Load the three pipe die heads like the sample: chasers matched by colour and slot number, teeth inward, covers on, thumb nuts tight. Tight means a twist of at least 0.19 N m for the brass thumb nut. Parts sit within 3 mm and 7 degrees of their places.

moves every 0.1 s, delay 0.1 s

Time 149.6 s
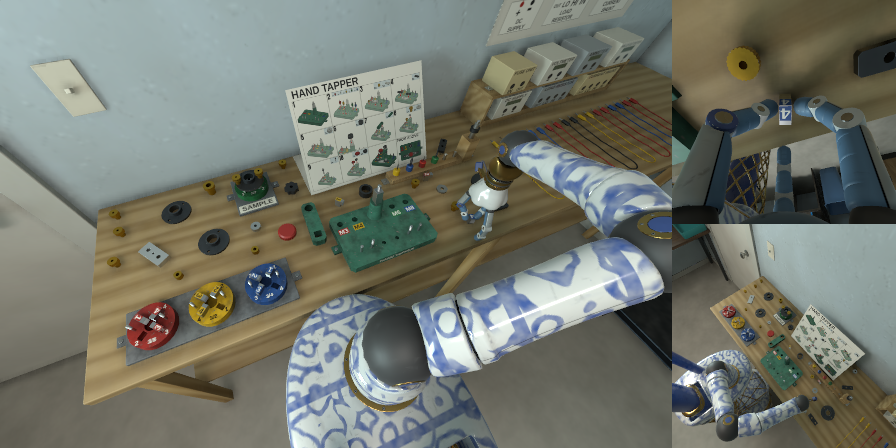C555 R593662366500600500588500452047t500486647i516509647m447531648e594572289 E478555

Rt500502499i497498499
Rt500503498i496498498m496502499
Rt500504498i495497497
Rt500505497i495496496
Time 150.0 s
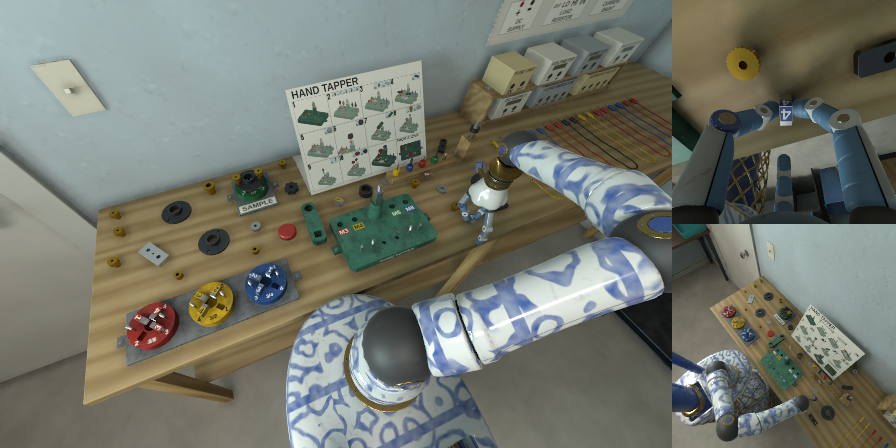C555 R593662366500600500588500452052t500488647i514509647m436537646e594572289 E478555

Rt500504498i495495496
Ri495494496
R500497500
R500486500
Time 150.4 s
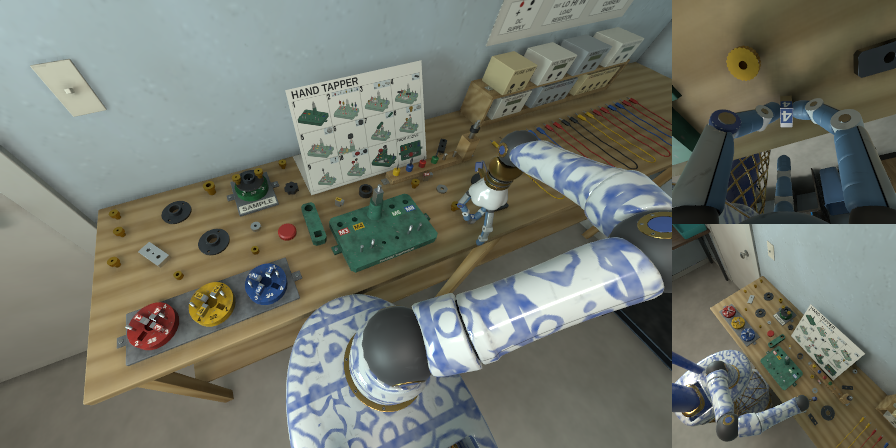C555 R593662366500600500588500452052t500489646i513509646m435537646e594572289 E478555

R500471500e494488494
R499454500e491482492
R498442499500498500500e488478492
R490440499499489500500e487479493
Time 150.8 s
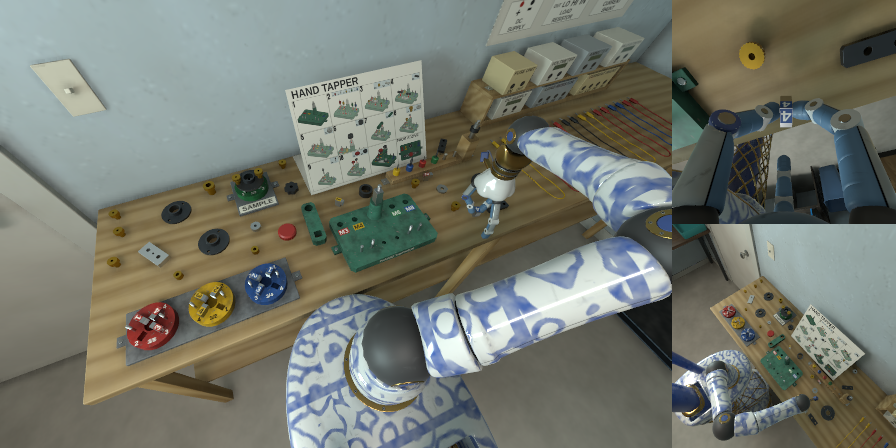C555 R593650366500600500588500452052t500489646i513509646m435537646e591567287 E478555

R481445499499478500500e488483495
R471458499499466500500e492490496
R463471498499457500500e496496499
R458483498499453500500e500501502
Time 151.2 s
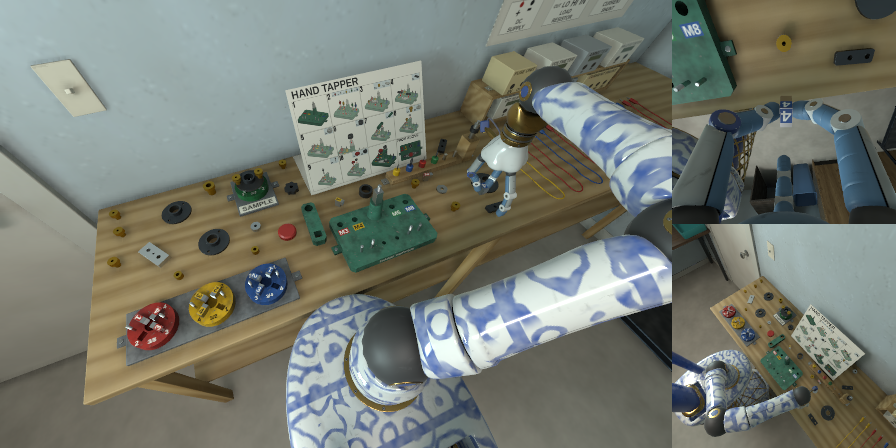C555 R585627366501600501598499481052t500489646i513509646m435537646e586559284 E478555

R455490498498451500500e503504505
R453496497498451500500e504506508
R451499496499452500500e504508511
R448500495499452500500e504509514
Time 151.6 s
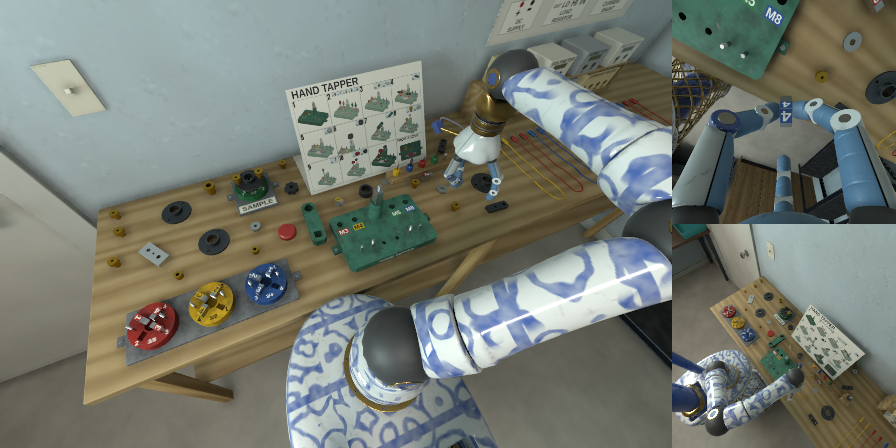C555 R567622364501600500587499549052t500489646i513509646m435537646e587560285 E478555

R446500494499452500500e502509518
R443500491499452500500e500509521
R440500489499452501500e498509525
R438500486499452501500e496508529
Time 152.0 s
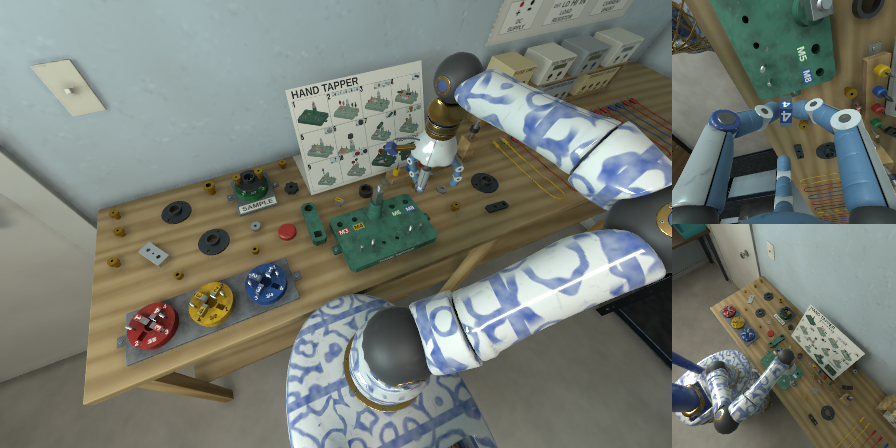C555 R544622361502600501535499594052t500489646i513509646m435537646e587563292 E478555

R437501483500452500500e492507532
R436501479500452500500e488507535
R436500475499452501500e483506538
R437500471499452501500e478505539
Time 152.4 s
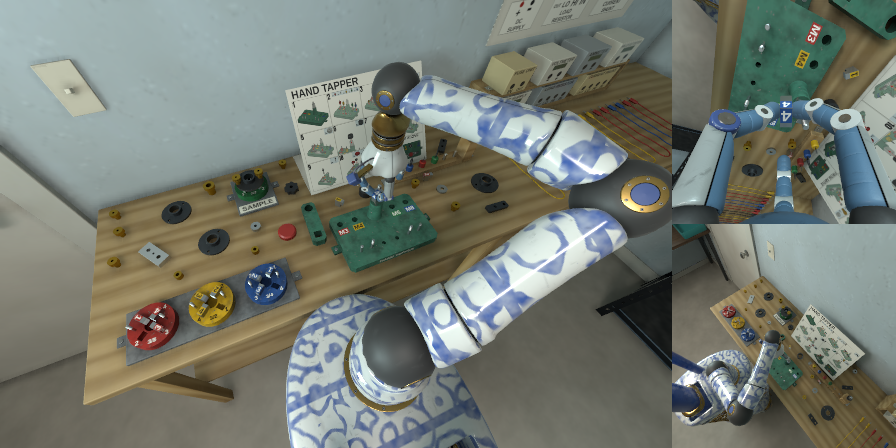C555 R521622355502600502474499596052t500489646i513509646m435537646e583566305 E478555

R438500468500453500500e473504540
R441500466500453500500e468504540
R444500463499452501500e463504539
R447502461499452501500e460505537
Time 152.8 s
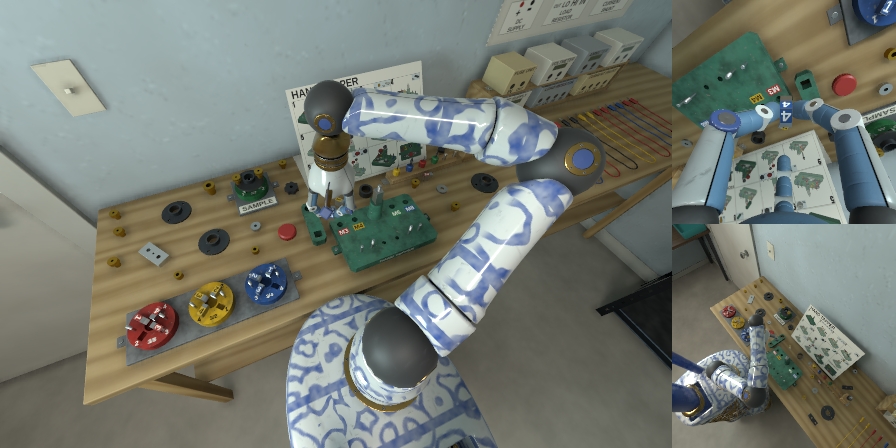C555 R493622340501600503413499549052t500489646i513509646m435537646e572567322 E478555

R451505461499452501500e456507535
R455514462499452501500e454511534
R460524464499453501500e453515531
R467538470500460501500e458520528
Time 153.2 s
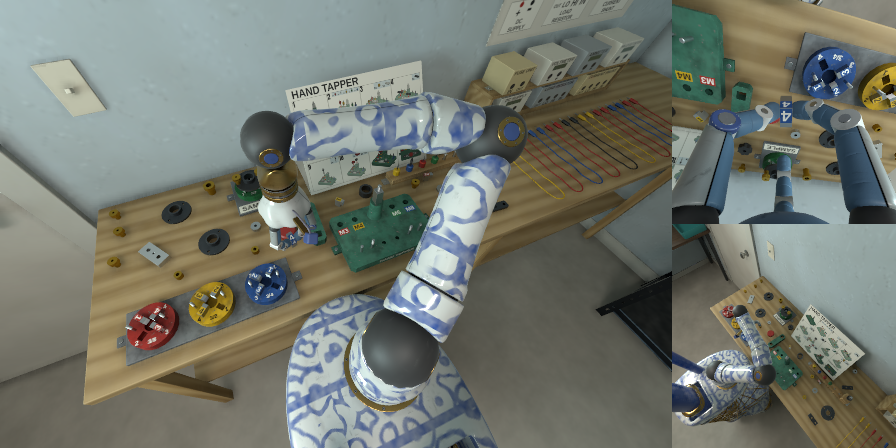C555 R474624326499600503401500489052t500489646i513509646m435537646e553569337 E478555

R476548477500469501500e465525524
R487545486499482501500
R494534494499492501500
R499518498
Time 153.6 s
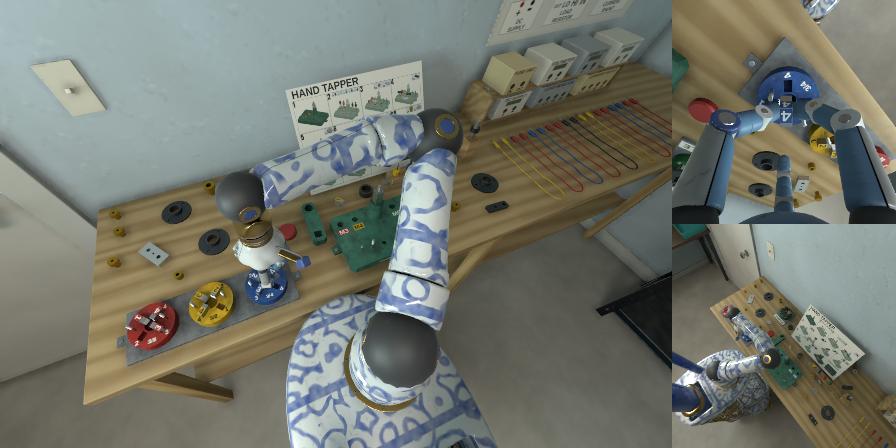C555 R462643314498600501421499439052t500489646i513509646m435537646e538577346 E478555

R500506499
R500501500500500500500
R500500500
R500501500
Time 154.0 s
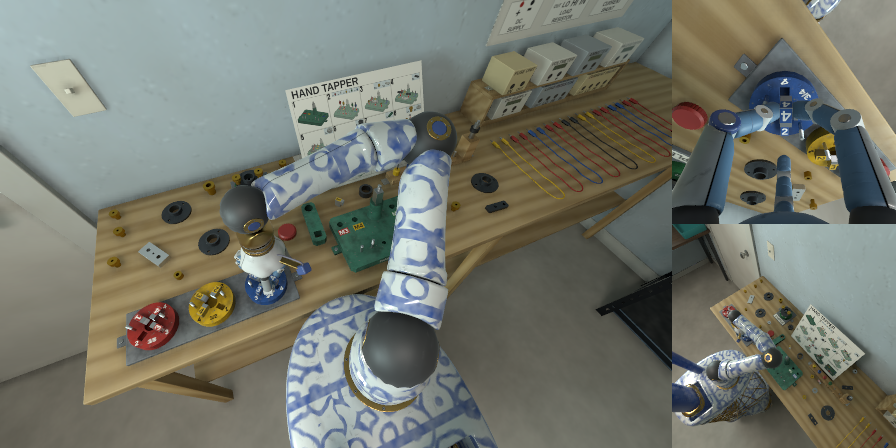C555 R461647313498600501422499438052t500489646i513509646m435537646e537579347 E478555

R499504501499500498500
R498508502498500497500
R498509502498500498500
R500509500
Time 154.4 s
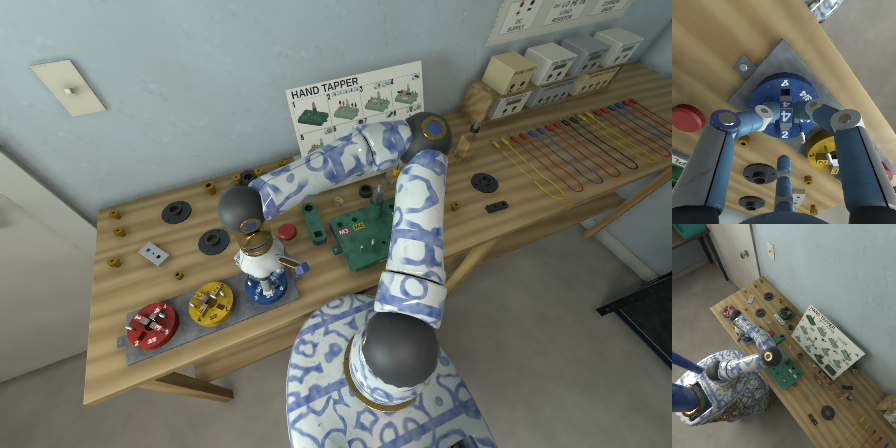C555 R461649314500600499422500437052t500489646i513509646m435537646e535579348 E478555

R500507500
R500505500
R500502500
hold
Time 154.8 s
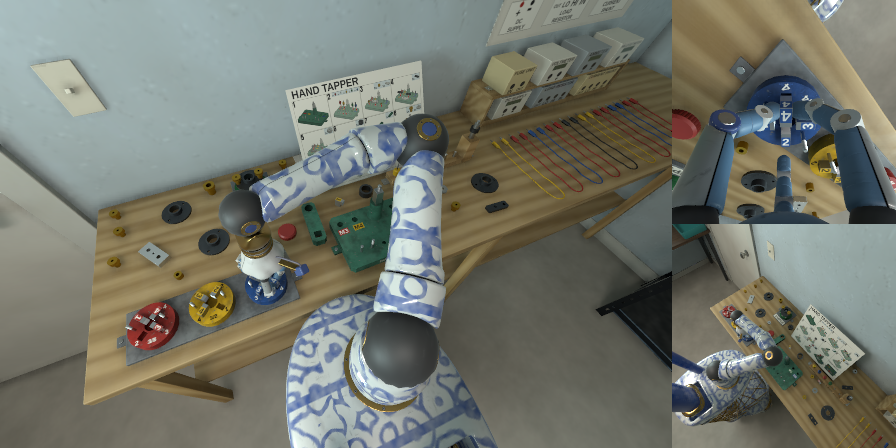C555 R461653314501600498422500437052t500489646i513509646m435537646e534581349 E478555

hold
R500501500
R500502500501500499500
R500502500
R499502500
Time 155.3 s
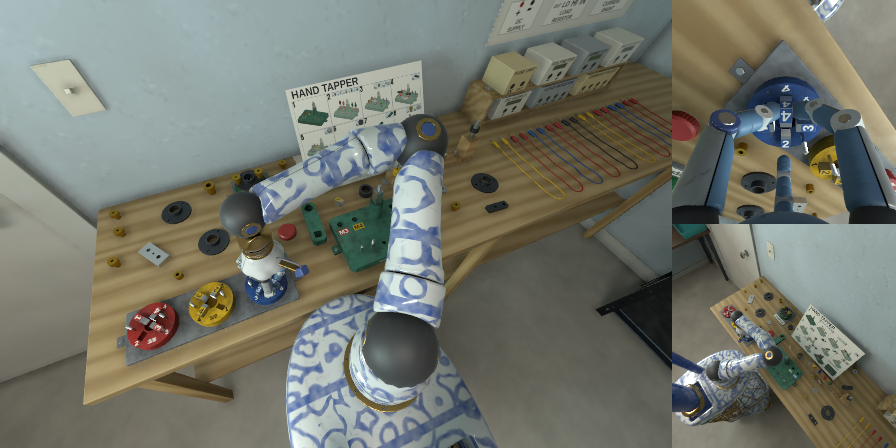C555 R461653314501600499422500437052t500489646i513509646m435537646e534581349 E478555

Re500506503
R500501500
R500501500
R500501500
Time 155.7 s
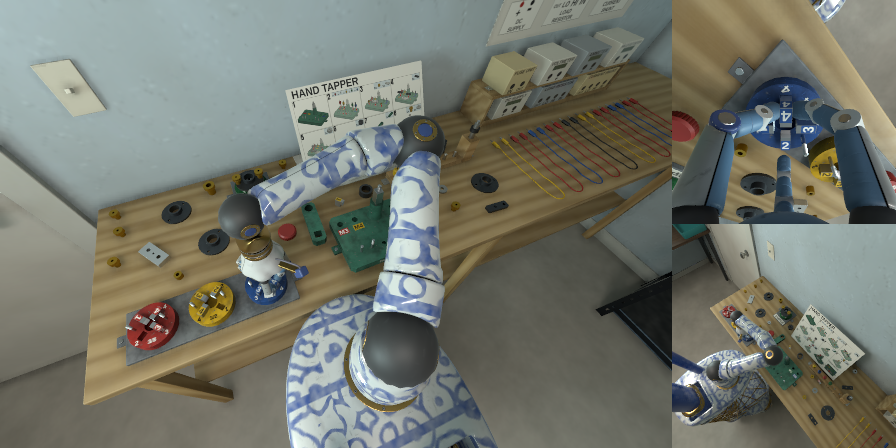C555 R461654314501600499422501437052t500489646i513509646m435537646e533582349 E478555

R500502500
R500502500
R500501500
hold
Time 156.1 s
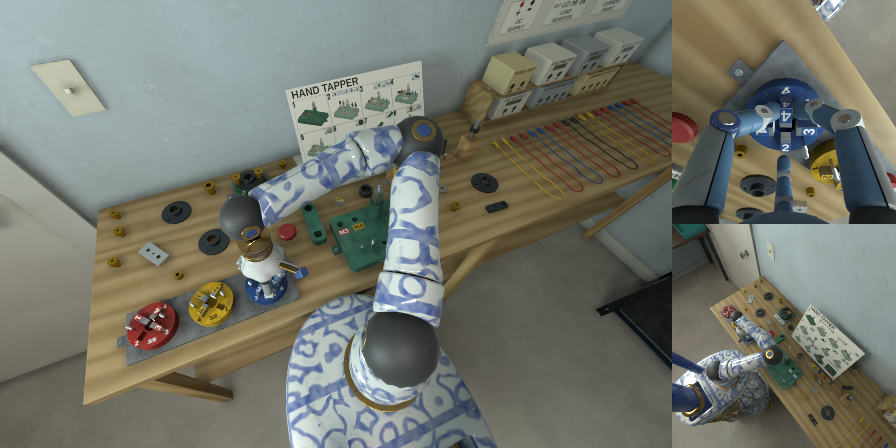C555 R461655314502600499422501437052t500489646i513509646m435537646e533582349 E478555

hold
R500502500
R500505500
hold
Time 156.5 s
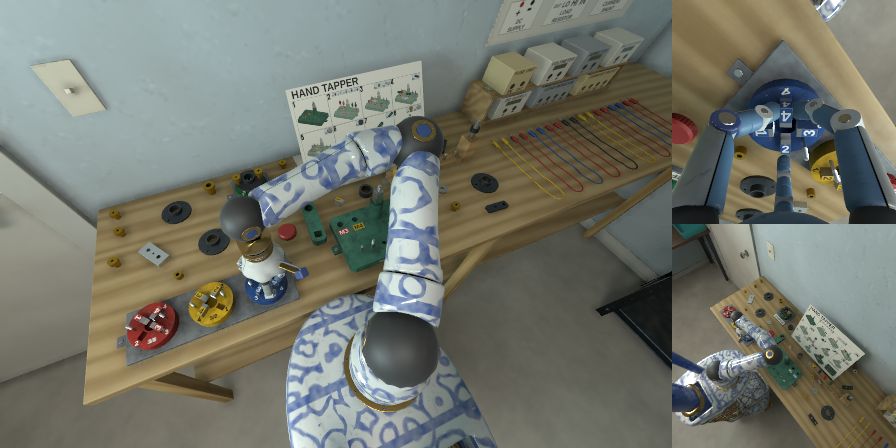C555 R461656314502600499422501437052t500489646i513509646m435537646e533582349 E478555

hold
hold
Rt500486499i509505499
Rt500490497i508505498
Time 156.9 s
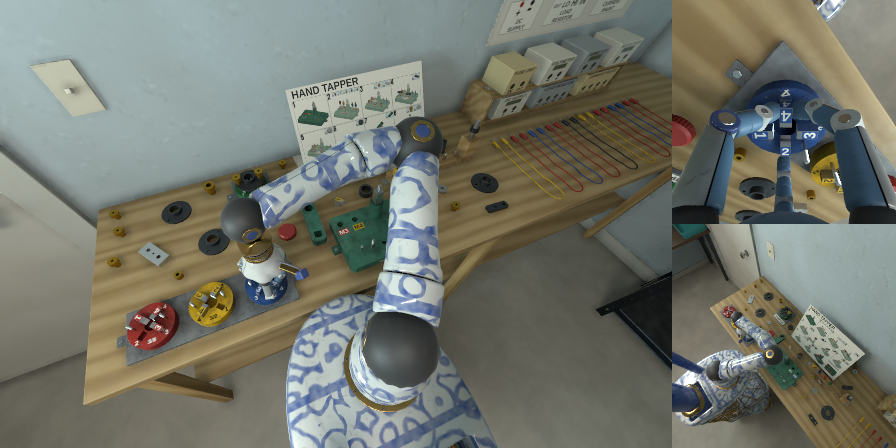C555 R461656314501600499422501437052t500488646i513509646m435537646e533583350 E478555

Rt500490496
Rt500490497i505503500
Rt500493501i501500501
Rt500500503i499499502
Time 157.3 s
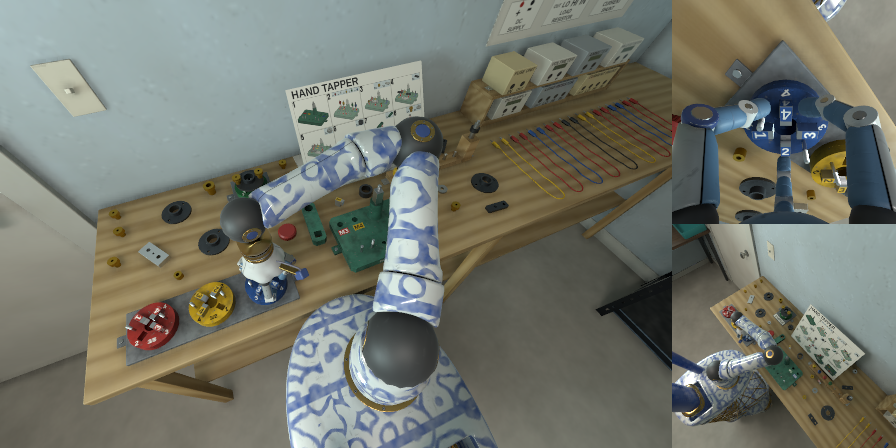C555 R461656314501600499422501437066t500476642i521513644m435537646e533583350 E478555

R500500500t500505504
hold
Ri499499501
R500500500i500499501
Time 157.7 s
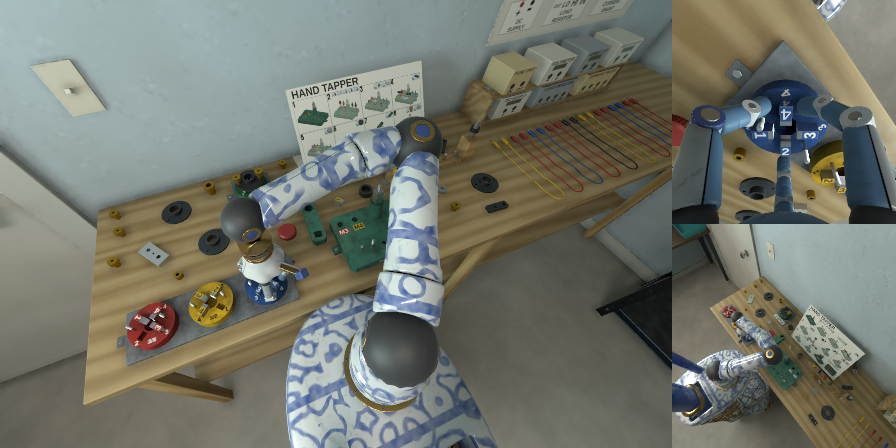C555 R461656314502600499422501437064t500477646i520512646m435537646e533583350 E478555

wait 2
R500487500t500490500i509504500m503499500
R501473501m508496500
R505466503500499500500i507504500m511494500
R511468509500497500500m511494500e518493493
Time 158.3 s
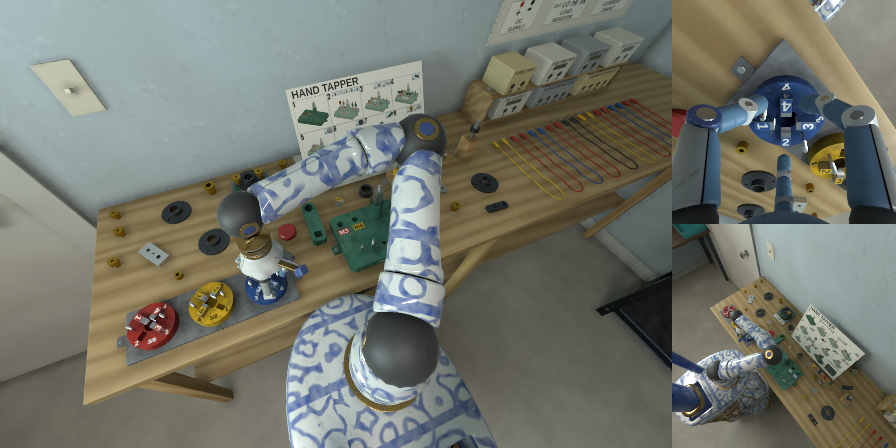C555 R461651314501600500422501437070t500470646i525514647m438536647e534580348 E478555

R523479519501494500500m511494500e531504494
R534491529502491499500m511494500e542513493
R544498536503489498500m511494500e551518489
R550500540503487498500m510494500e557524484
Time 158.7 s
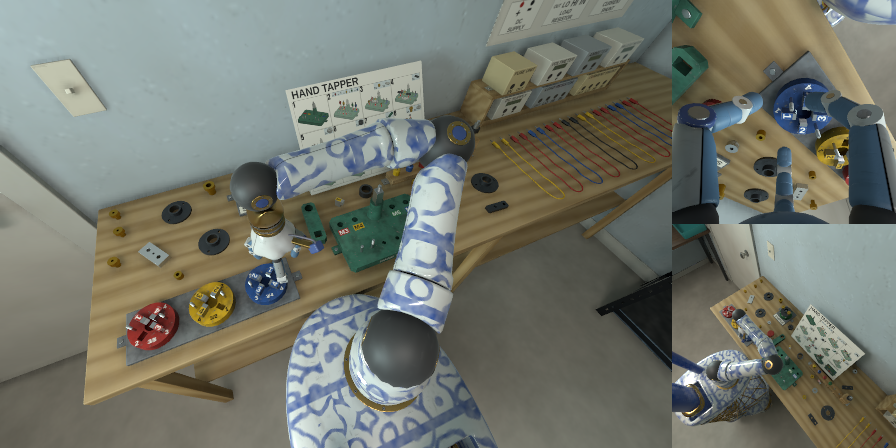C555 R468642320501600501426501432066t500468646i528516647m450529646e547581345 E478555

R556500538504486499500m510494500
R559500534504486499500m510494500e561510462
R563500527505486498500m510494500e559508454
R565500520505484498500t500505499i494496498m506496499e558507444
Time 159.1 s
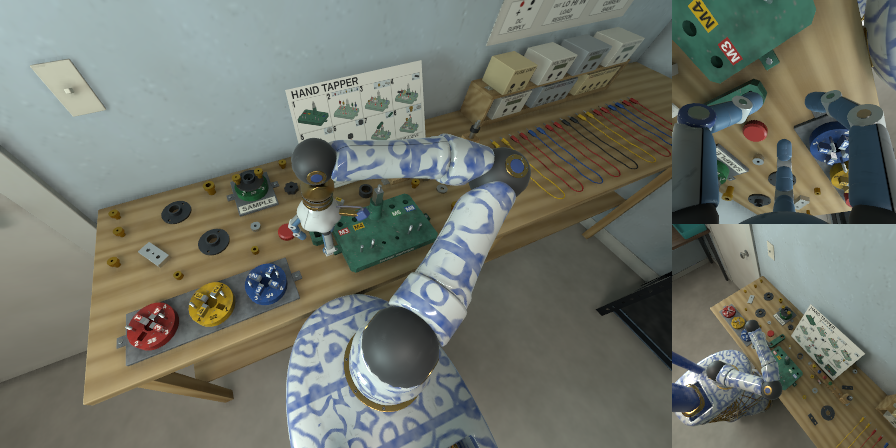C555 R492641338500600505443505418055t500467646i528516647m463522646e572589335 E478555

R567501514505482499500t500516494i480489491m518489494e554514437
R568500511505481500500t500499500i501501500m502498500e547514430
R565500517505480500500m500500501e536520437
R560500527505480500500m495503503e524523452
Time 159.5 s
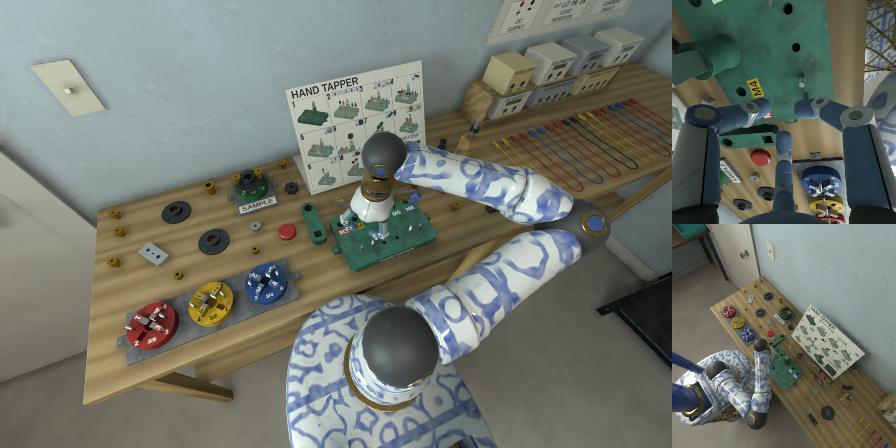C555 R519641345497599512465510407029t500477643i516510642m477513644e595595309 E478555

R553500540505483500500e512512470
R547500548504486500500e505504487
R543500553504488499500e499506505
R540500556503490500500e496509516
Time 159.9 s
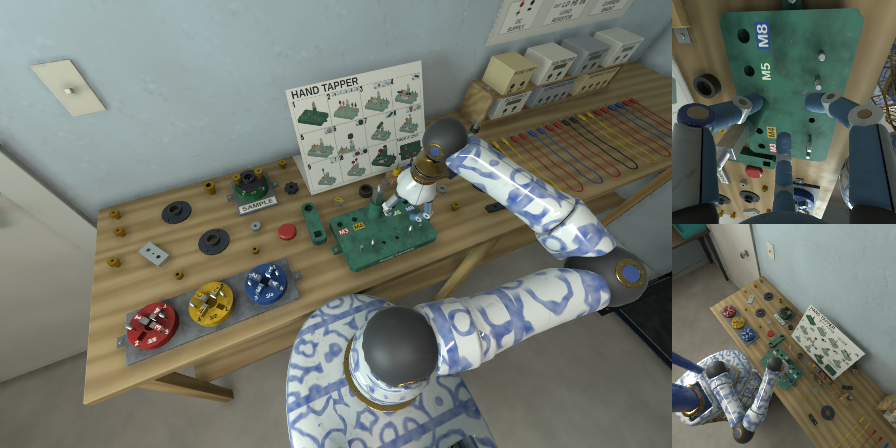C555 R539641359492598516487515402048t500468646i527516646m472516647e602601295 E478555

R538501557503492500500e493506522
R536501557503493500500e490504527
R536500557503493499500e487501530
R535501556503494499500e484499533
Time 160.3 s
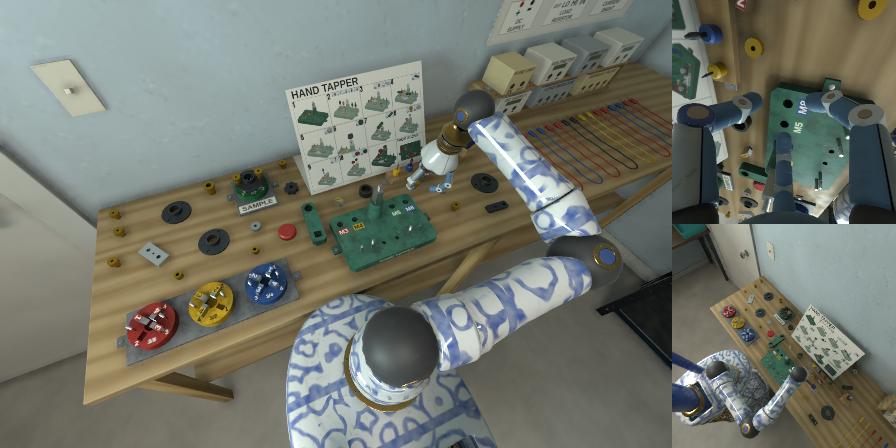C555 R557641385487598517502517402049t500467646i528516646m472516647e599604304 E478555

R531504549503495500500e484500530
R525508540503496500500e486502524
R517516526502498499500e491506515
R510522513e496515508
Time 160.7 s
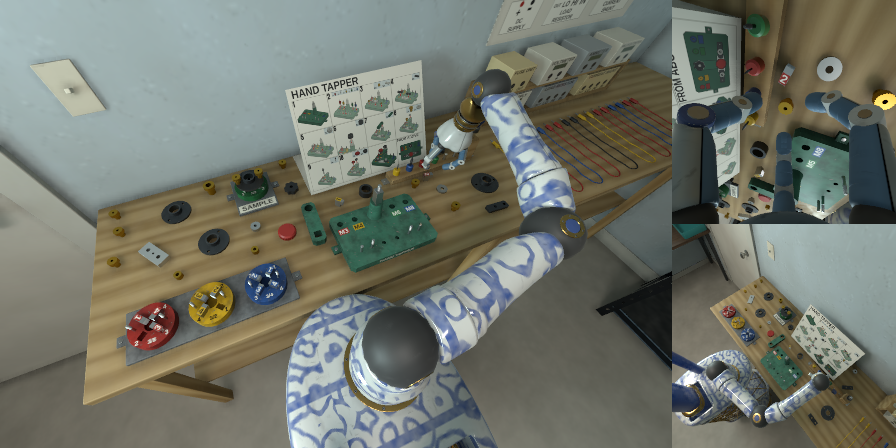C555 R570643406484597518510519402049t500467646i528516646m472516647e592604317 E478555

R505516505
R501506501
hold
hold
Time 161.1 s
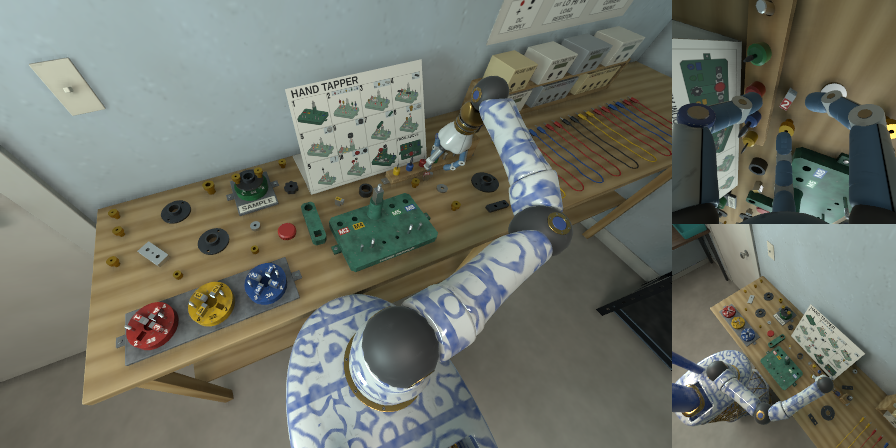C555 R572648409485597518511520403049t500467646i528516646m472516647e591608319 E478555

hold
hold
R499499501e499503502
R498499501e498508504
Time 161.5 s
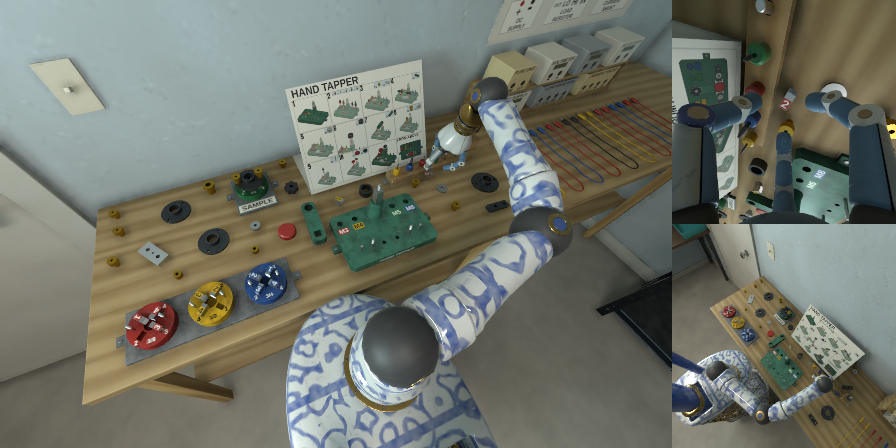C555 R572649409485597519511520403049t500467646i528516646m472516647e591608319 E478555

hold
hold
hold
Rt500512502i502501500m499501500
Rt500519498
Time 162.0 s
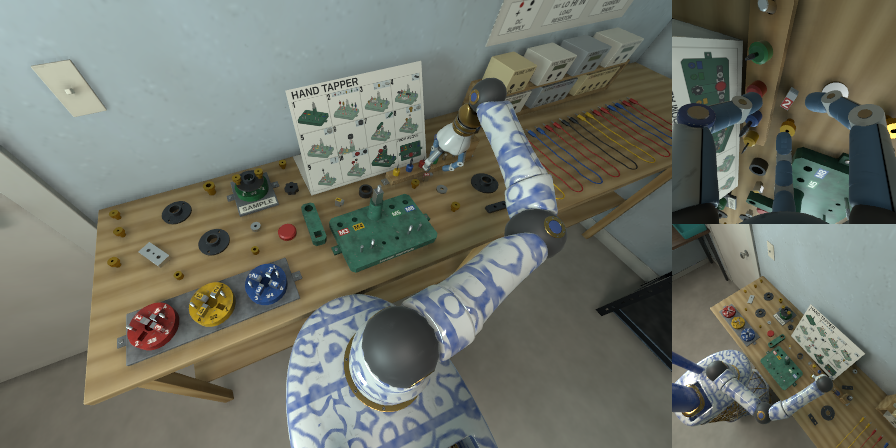C555 R572649410485597519511520403049t500467646i528516646m472516647e591611320 E478555

Rt500527489
Rt500530481
Rt500527479
Rt500521483
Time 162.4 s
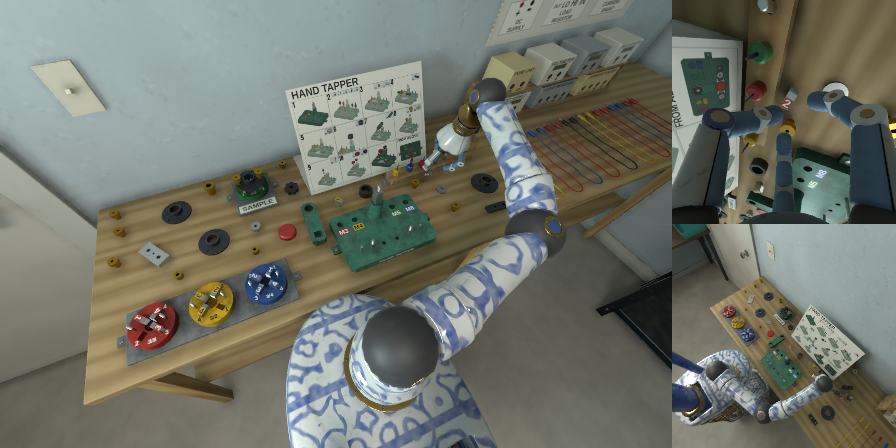C555 R572649410485597519511520403036t500490641i529517646m471517647e591611320 E478555

Rt500517485
Rt500515486
Rt500513483
Rt500507487
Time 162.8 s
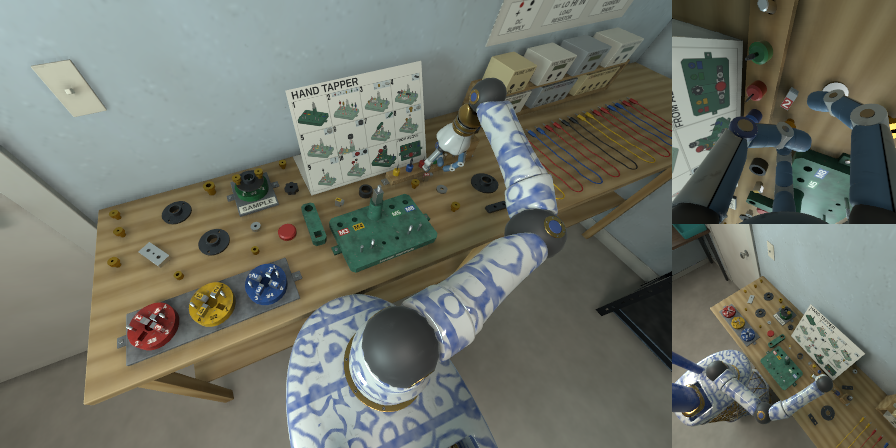C555 R572649410485597519511520403043t500521617i530517646m471517647e591611320 E478555

hold
Rt500500496
Rt500499496
Rt500499496
Rt500500497
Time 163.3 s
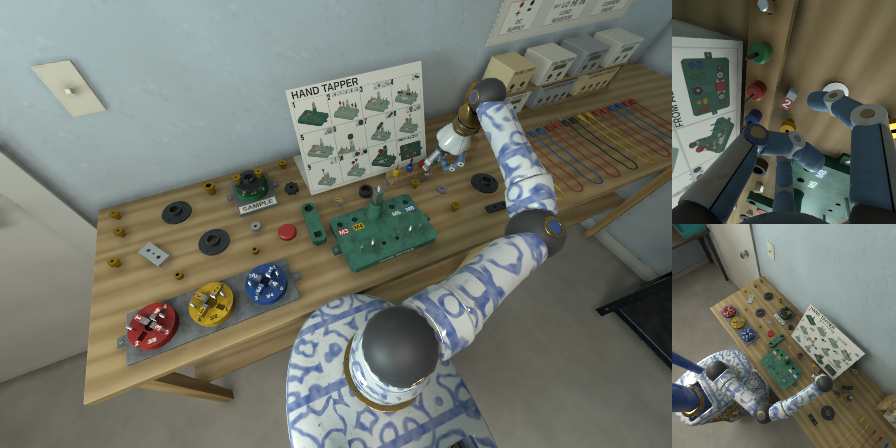C555 R572649410485597519511520403048t500528603i530517646m471517647e591611320 E478555

hold
hold
R498506500504499500500
R496511501508499501500t500500501
R496513501507499501500
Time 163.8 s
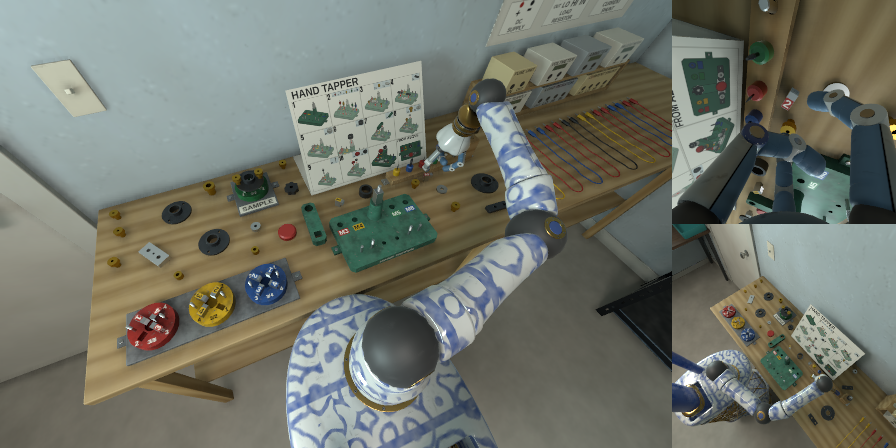C555 R572649410485597519511521403048t500528599i530517646m471517647e591612319 E478555

R496513501505499501500t500500502
R497515502
R497515503t500501502
R497514505501500500500
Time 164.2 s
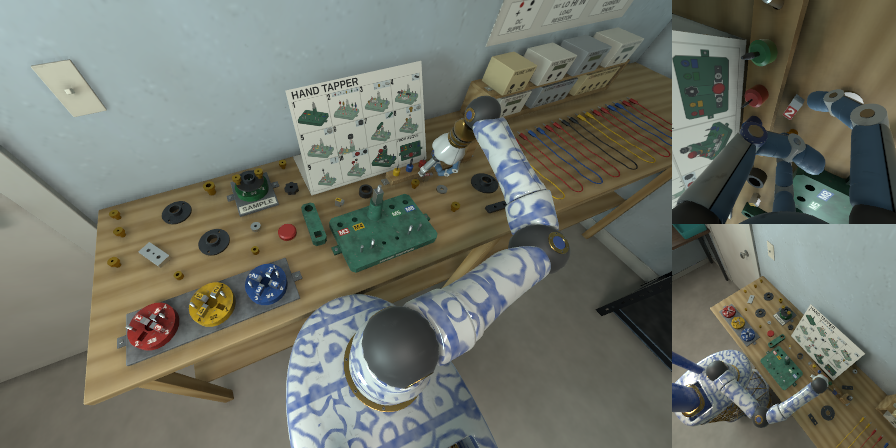C555 R570656411484595528512530405048t500528601i530517646m471517647e594617315 E478555

R498512504
R499507502
hold
hold
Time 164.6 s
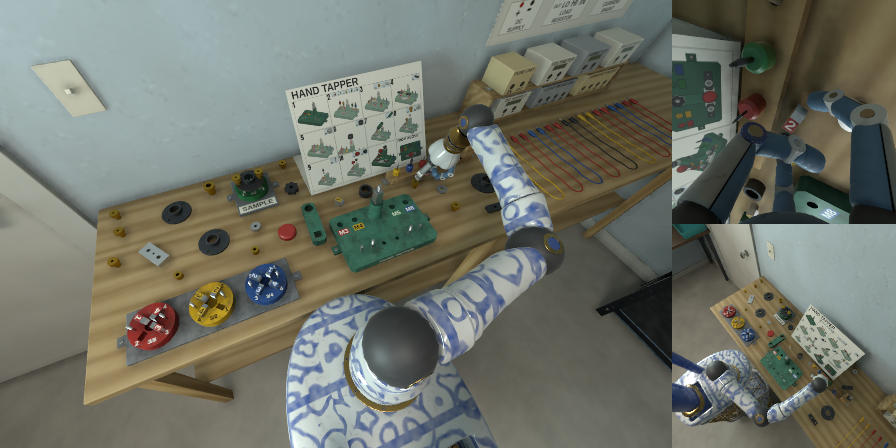C555 R569661412484594529512531406048t500529602i530517646m471517647e593619316 E478555

Rm499500500
Ri492495500
Ri490494500m510494500
Rm510494501
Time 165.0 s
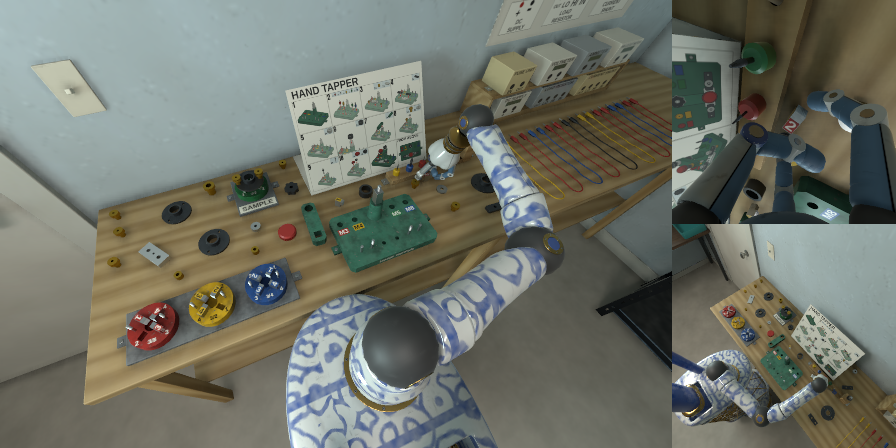C555 R569661412484594529512531406048t500529603i529517646m471517646e593619316 E478555

hold
Rm504498500
Rm503499500
Ri497499500
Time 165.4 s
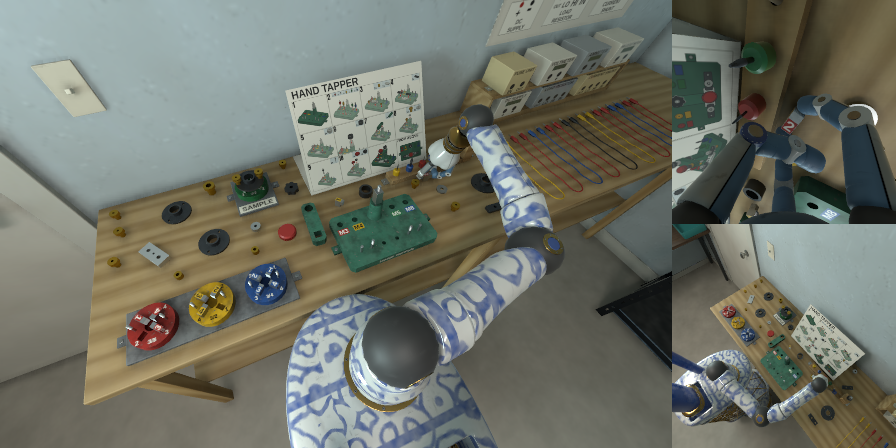C555 R569661412484594529512531406035t500529602i521512647m479512648e593619316 E478555

hold
Ri495498500
Ri495498499
Ri495498498
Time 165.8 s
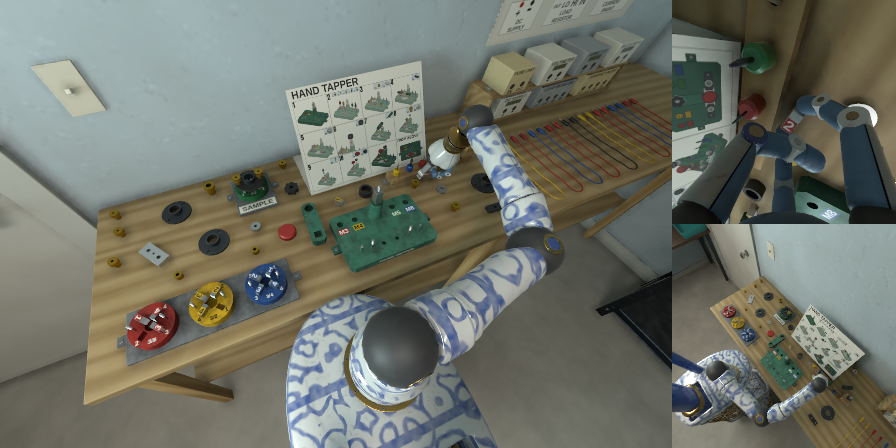C555 R569661412484594529512531406034t500529603i520512647m479511648e593619316 E478555

hold
hold
R500486500e499497502
R500473499500502500500
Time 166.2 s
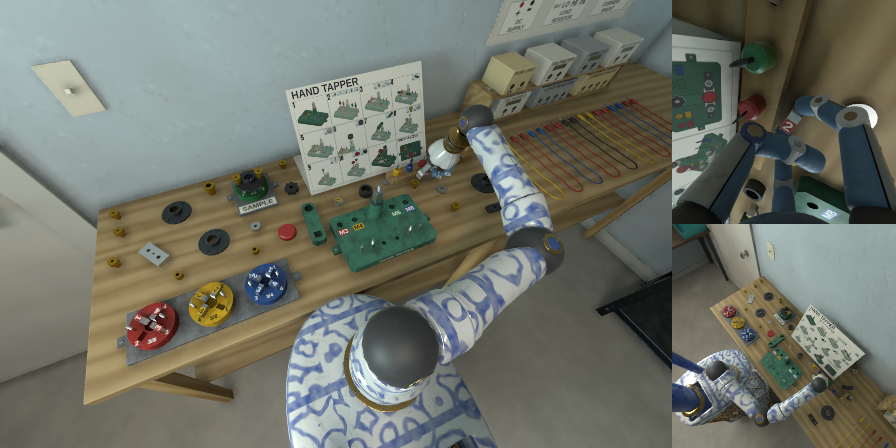C555 R569661412484594529512531406034t500529603i519510647m479511648e593619316 E478555

R500467495500508500500
R500469490500517500500
R501477483500529501500e508488487
R501486477500539501500e509492484
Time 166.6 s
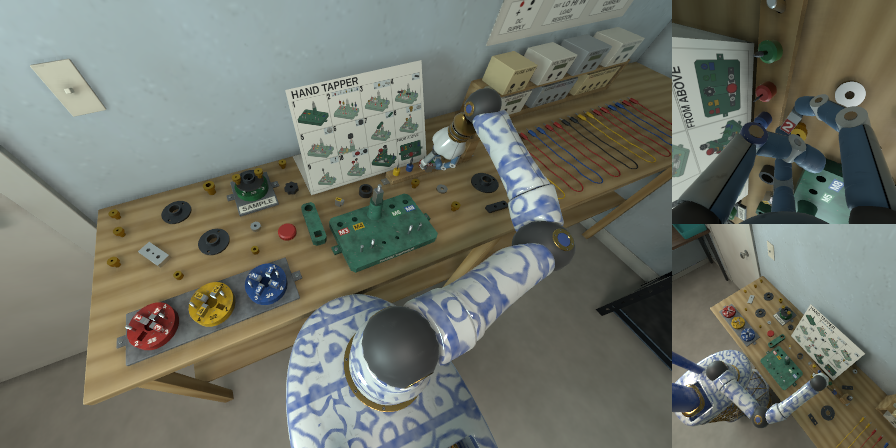C555 R569649410488594531500531405034t500529602i519510647m478511648e594612314 E478555

R502493474500545500500e508491484
R502498474500547500500e505491489
R502500474500547501500e502491495
R501499475500547501500e500478497
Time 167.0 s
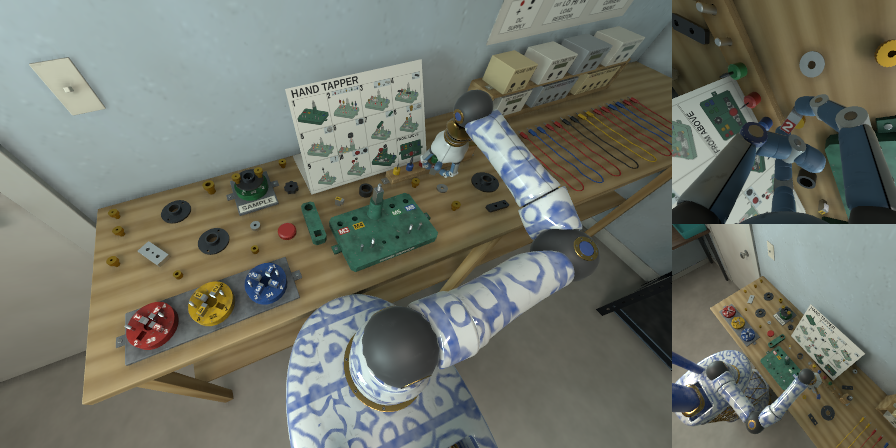C555 R570644401505594533451531419034t500529603i519510647m478511648e598608308 E478555

R502500477499542500500e498466497
R502502480499535500500e496469499
R501507487499525501500
R500512493499514501500
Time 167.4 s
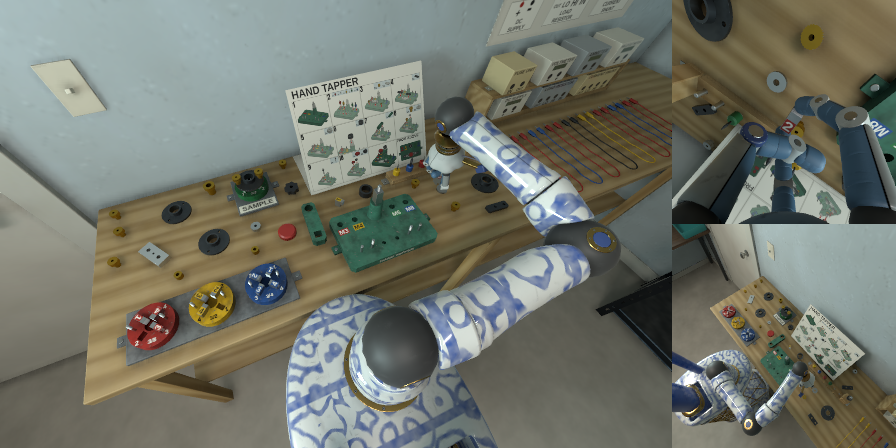C555 R572645390526594522410532470034t500529602i519510647m478511648e598598306 E478555

R500509497499506500500
hold
R500500500
hold
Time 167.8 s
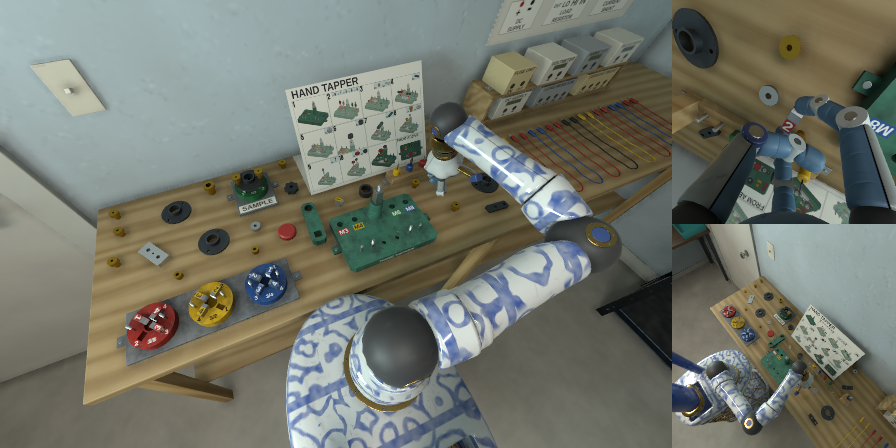C555 R572649388528594518407531482034t500529603i519510647m478511648e597598307 E478555

R500501500
R500505500
R500511500
R500513501
R500514500e502509499
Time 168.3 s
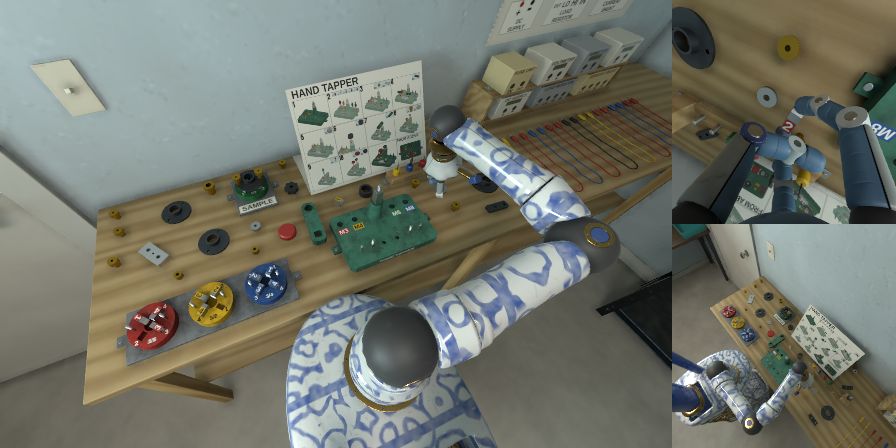C555 R572651388528594518407531482034t500529603i519510647m478511648e597599307 E478555

R500515500e502513500
R500516500e502511499
R500513500
R500508500
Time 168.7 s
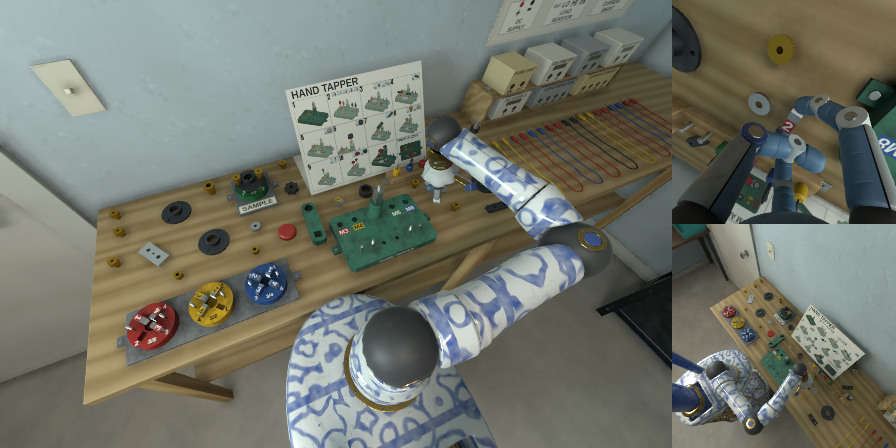C555 R572658388528594518407531482034t500529602i519510647m478511648e598603307 E478555

R500504500
R499503500
hold
hold
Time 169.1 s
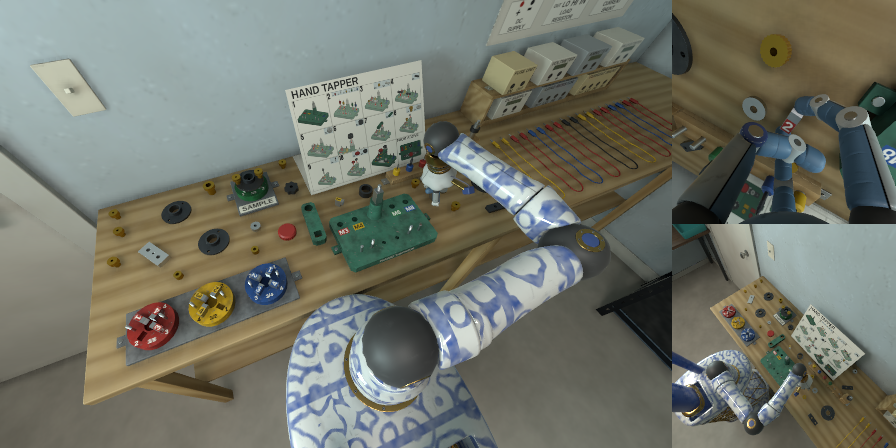C555 R572660388528594518407531482034t500529603i519510647m478511648e598604307 E478555

hold
Ri510506500m489506500
Ri509505499
Ri508505498m489506499
Ri507504500m496503499
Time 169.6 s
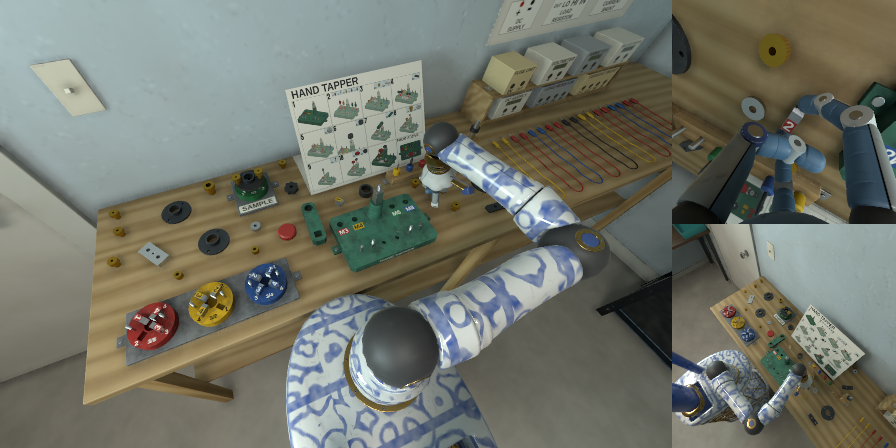C555 R572661388528594518407531482039t500529602i522512646m475513648e598604307 E478555

Ri504503501m501501499
Ri502502501m503500499
hold
hold
hold
